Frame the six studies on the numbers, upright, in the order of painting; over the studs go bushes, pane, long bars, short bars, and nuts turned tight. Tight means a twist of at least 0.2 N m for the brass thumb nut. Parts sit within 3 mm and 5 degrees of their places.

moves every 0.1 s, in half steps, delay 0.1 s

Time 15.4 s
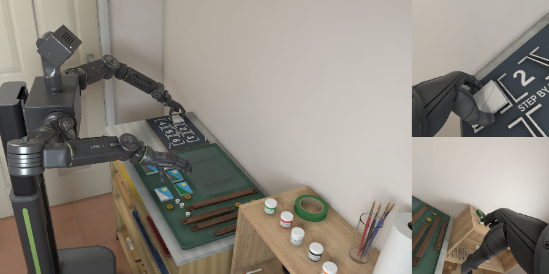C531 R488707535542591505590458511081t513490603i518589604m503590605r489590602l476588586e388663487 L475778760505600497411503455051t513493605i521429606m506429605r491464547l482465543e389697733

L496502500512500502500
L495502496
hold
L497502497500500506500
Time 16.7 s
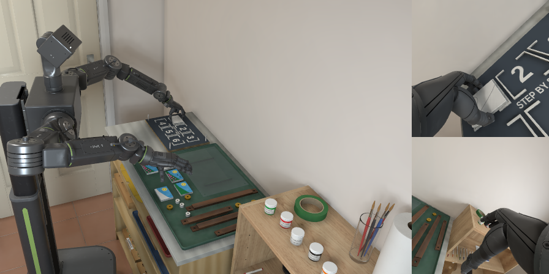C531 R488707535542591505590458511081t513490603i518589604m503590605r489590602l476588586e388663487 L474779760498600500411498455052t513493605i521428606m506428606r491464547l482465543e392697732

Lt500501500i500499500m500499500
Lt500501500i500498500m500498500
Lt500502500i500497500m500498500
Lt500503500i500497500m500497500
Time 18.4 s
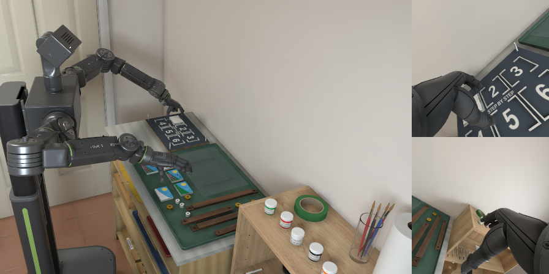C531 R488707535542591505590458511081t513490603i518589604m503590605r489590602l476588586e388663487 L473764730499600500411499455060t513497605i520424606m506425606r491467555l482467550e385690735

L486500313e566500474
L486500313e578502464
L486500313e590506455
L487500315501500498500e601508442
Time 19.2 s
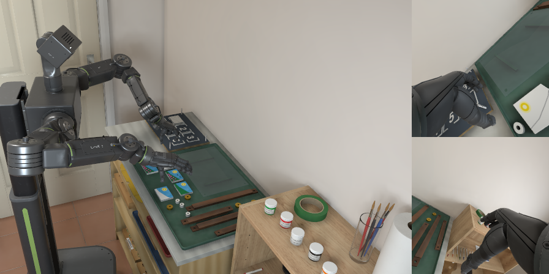C531 R488707535542591505590458511081t513490603i518589604m503590605r489590602l476588586e388663487 L470765671500600501411500454060t513497605i520424606m506425606r491467555l482467550e414691718

L492552414e568508423
L495544453
hold
hold
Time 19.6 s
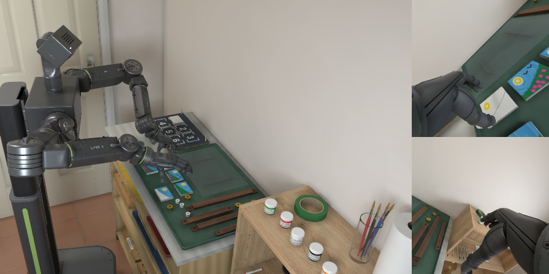C531 R488707534542591505590458511081t513490603i518589604m503590605r489590602l476588586e388663487 L469772657500600501411500454060t513497605i520424606m506425606r491467555l482467550e423692709

L497502501498500499500
L497500501
hold
L497502501
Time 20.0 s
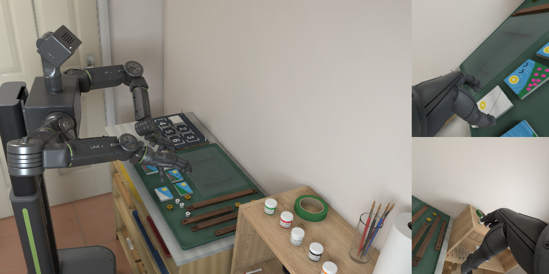C531 R488707535542591505590458511081t513490603i518589604m503590605r489590602l476588586e388663487 L469773656500600500411500454060t513497605i520424606m506425606r491467555l482467550e423693708

L497508501
L497518501
L497530501
L499538502
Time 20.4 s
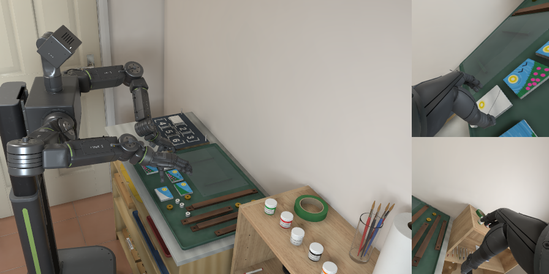C531 R488707535542591505590458511081t513490603i518589604m503590605r489590602l476588586e388663487 L469775656500600500411500454060t513497605i520424606m506425606r491467555l482467550e423695708

L499540502
L497534501
L497522501
hold
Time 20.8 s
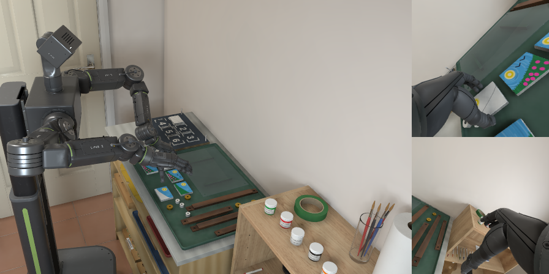C531 R488707535542591505590458511081t513490603i518589604m503590605r489590602l476588586e388663487 L469781656500600500411500454060t513497605i520424606m506425606r491467555l482467550e424699707

hold
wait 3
L499500504m500499499
L498500506
hold
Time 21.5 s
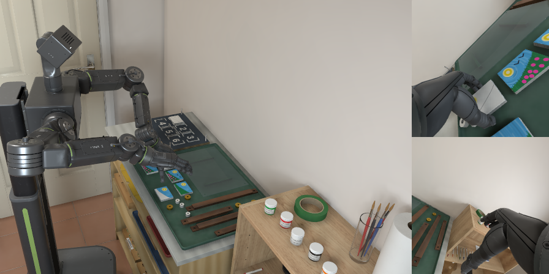C531 R488707535542591505590458511081t513490603i518589604m503590605r489590602l476588586e388663487 L469782657500600500411500454060t513497605i520424606m506424605r491467555l482467550e423699707

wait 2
Lm500501501
hold
Lt500497500m500503500
Lt500495500i500503500m500505500
Lm500505500
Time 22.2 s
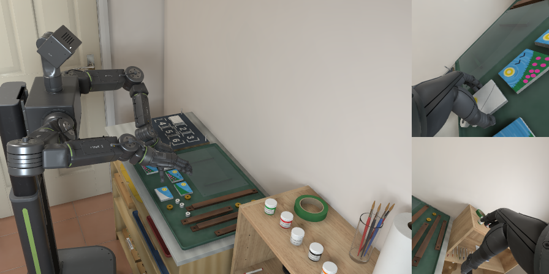C531 R488707535542591505590458511081t513490603i518589604m503590605r489590602l476588586e388663487 L469782657500600500411500454057t513495605i520425606m506426605r491467555l482467550e423699707

Lt500496500m500505500
Lt500501500i500503500m499500500
hold
Li500503500m500499500
Lt500496500i500499500m500502500
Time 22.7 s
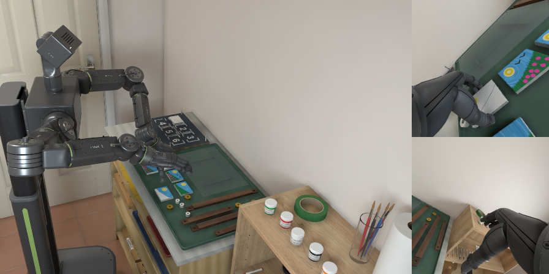C531 R488707535542591505590458511081t513490603i518589604m503590605r489590602l476588586e388663487 L469782657500600500411500454055t513495604i520428606m505427605r491467555l482467550e423699707

Lt500491500i500501500m500504500r500499499l500500499
Lt501486499i500503499m500507499r500500497l501500498
L497498501i500505500
L497492501i500506500m500508499r500500498l501500498
L497482501t500488499i500507500r500500498l500500498
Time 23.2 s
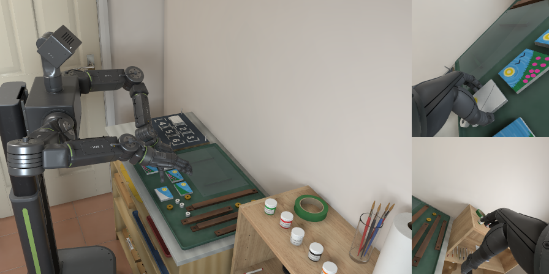C531 R488707535542591505590458511081t513490603i518589604m503590605r489590602l476588586e388663487 L469782657500600500411500454052t513492604i520427605m505428605r492467553l482467548e423699707

L500456506m500508499r500500498e496470509
L501430515r500500498l500500498e490448520
L506414545499500497500
L512412580r500500498l500499498
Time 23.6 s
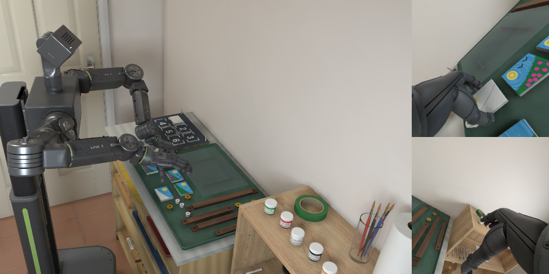C531 R488707535542591505590458511081t513490603i518589604m503590605r489590602l476588586e388663487 L469775658500600500411500454051t513492604i520428605m505428605r492467551l482467546e422693710

L520432621499500497500
L526456649499500497500e412462584
L530478668499500497500r500499499l500499499e411476575
L532490673500500496500e410500568
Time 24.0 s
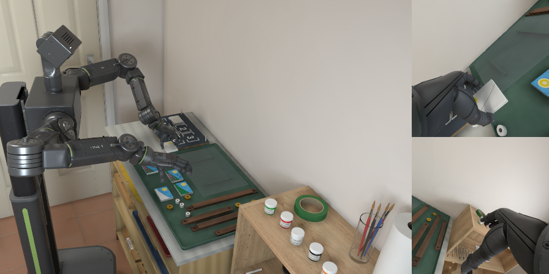C531 R488707535542591505590458511081t513490603i518589604m503590605r489590602l476588586e388663487 L473765676501600499411501455051t513492604i520428605m505428605r492467549l482466544e409686722

L531496675500500496500e413514559
L530500674500500496500e425516546
L529500676500498496500i499506500r500499499l500500499e437510536
L529500676500498494500e455506523
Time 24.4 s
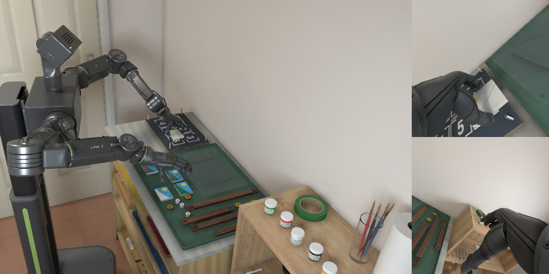C531 R488707535542591505590458511081t513490603i518589604m503590605r489590602l476588586e388663487 L478764703503600498411502455051t513492604i520428605m505428605r492466548l482465543e396688731

L530502672500498494500e471510515
L528512663500500494500e486518508
L524536633r500499499e501534498
L516556598500500496500e516536491
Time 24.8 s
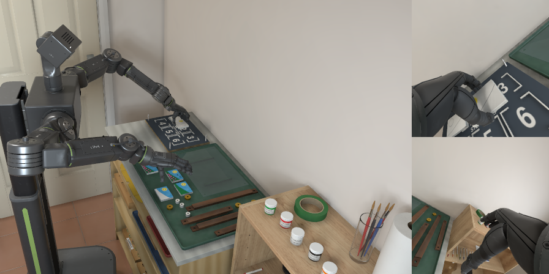C531 R488707535542591505590458511081t513490603i518589604m503590605r489590602l476588586e388663487 L483765730505600498411504454051t513492604i520428605m505428605r492465547l481465543e393690732

L510562557
L504552527
L502532507
L498516499
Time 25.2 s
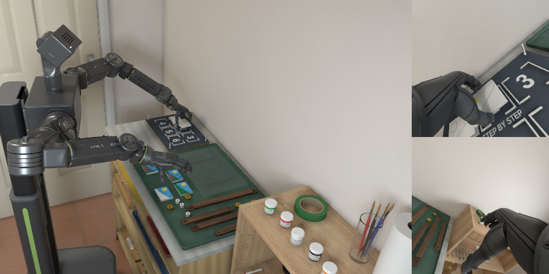C531 R488707535542591505590458511081t513490603i518589604m503590605r489590602l476588586e388663487 L485774740507600497411505454051t513492604i520428605m505428605r492464547l481465542e396695731

hold
hold
hold
hold
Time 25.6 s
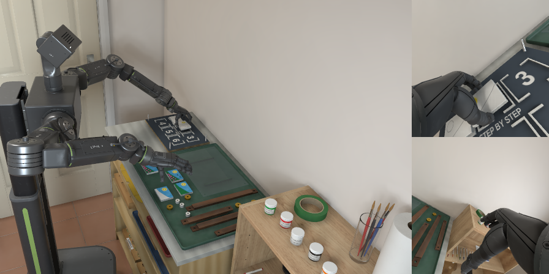C531 R488707535542591505590458511081t513490603i518589604m503590605r489590602l476588586e388663487 L485776740507600497411505454051t513492604i520428605m505428605r492464547l481465542e396695731

hold
L499498497
hold
L499496497
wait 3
L498504499501500503500
L498510499502500505500
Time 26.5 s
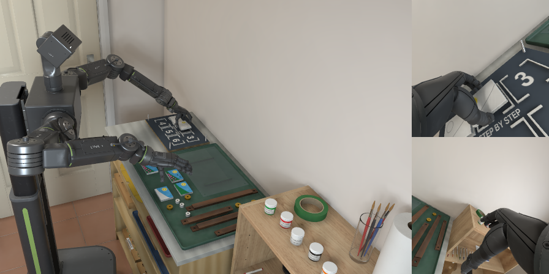C531 R488707535542591505590458511081t513490603i518589604m503590605r489590602l476588586e388663487 L485776740507600497411505454051t513492604i520428605m505428605r492464547l481465542e396695731

L498514499
L498514499
L497510501
L494506504
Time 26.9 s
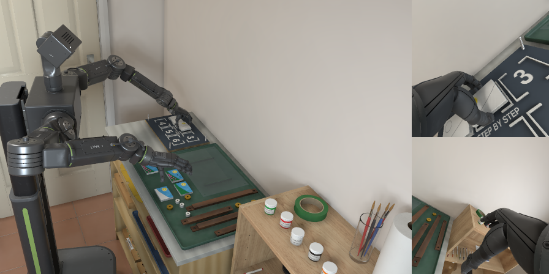C531 R488707535542591505590458511081t513490603i518589604m503590605r489590602l476588586e388663487 L485778740504600498411503454051t513492604i520428605m505428605r492464547l481465542e397696730

L495504502506500502500
L496502500510500502500
L494502498510500502500
L494502498
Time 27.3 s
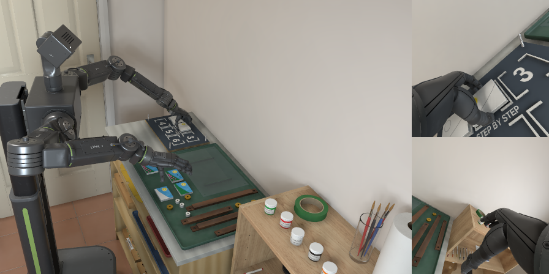C531 R488707535542591505590458511081t513490603i518589604m503590605r489590602l476588586e388663487 L485779740504600501411504455051t513492604i520428605m505428605r492464547l481465542e398696730

L496502499500500506500
L498504499495500513500
L500502500495500513500
hold
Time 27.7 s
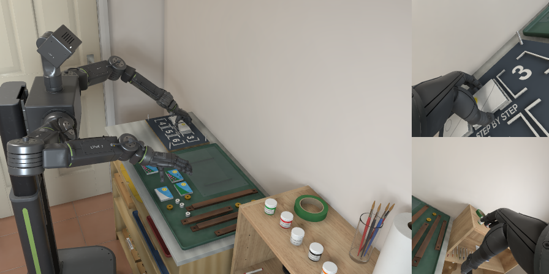C531 R488707535542591505590458511081t513490603i518589604m503590605r489590602l476588586e388663487 L484779740500600502411501455051t513492604i520428606m505428605r492464547l481465542e399696729

hold
hold
hold
hold
